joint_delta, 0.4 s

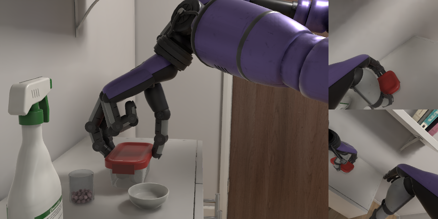R joints 107 12 -85 110 67 -98 95, 661 62 279, 0 0 -100, 100 0 0, 168, tips 26 -18 216, 37 182 218, 7 183 219, -22 184 213, -49 181 180. L joints 59 51 -52 111 45 -80 49, 805 373 72, 0 -1 -100, -100 0 0, 92, tips 27 -22 218, 42 -140 219, 11 -140 219, -17 -75 98, -39 -74 89. Torso joints 403. Camera 641 1179 312, 10 -98 -17, -99 -11 1

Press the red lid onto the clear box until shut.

R500500500499500500499500 L491499497496493510500485t501473497i499514498m500514497r500500500l501501500
